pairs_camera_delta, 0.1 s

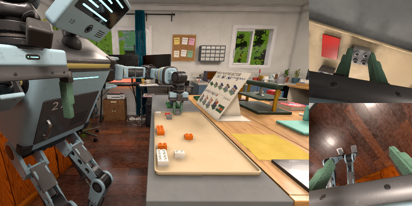R -204 32 258, -1 97 25, -41 22 -89, 110. L 141 53 919, -2 97 24, 100 0 8, 30. Base. Camera 1097, 1 -97 -24

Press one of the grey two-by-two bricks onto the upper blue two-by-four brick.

R: position x=+0 y=+0 z=+0 | L: position x=-1 y=-14 z=-3 rotation rx=+0.0 ry=+0.5 rz=+0.1 grip=-30
